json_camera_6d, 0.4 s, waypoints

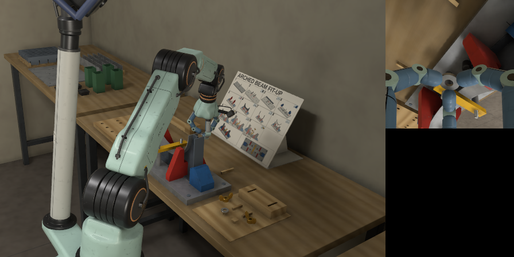R 40 22 1689, -8 83 55, -76 30 -57, 20, tips 0 -19 132, 15 9 132, -15 8 132. Base. Camera 1706, 4 -92 -40
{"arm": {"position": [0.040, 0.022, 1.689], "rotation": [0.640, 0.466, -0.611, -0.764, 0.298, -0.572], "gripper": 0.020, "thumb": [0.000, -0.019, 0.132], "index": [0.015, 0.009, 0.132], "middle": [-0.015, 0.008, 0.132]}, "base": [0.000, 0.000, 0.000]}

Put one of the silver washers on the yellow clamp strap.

{"arm": {"position": [-0.031, 0.018, 1.742], "rotation": [0.741, 0.444, -0.504, -0.661, 0.351, -0.663], "gripper": 0.005, "thumb": [0.000, -0.016, 0.130], "index": [0.014, 0.008, 0.131], "middle": [-0.012, 0.006, 0.130]}, "base": [0.000, 0.000, 0.000]}
